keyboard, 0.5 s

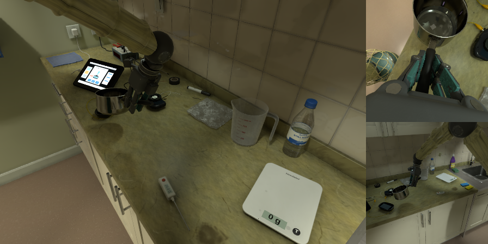R -166 415 656, -43 89 14, 65 20 74, 19. Camera 570, 0 60 80, 100 -1 0

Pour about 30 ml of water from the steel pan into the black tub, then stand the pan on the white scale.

> a60 r14 w33 k16 e6 x19
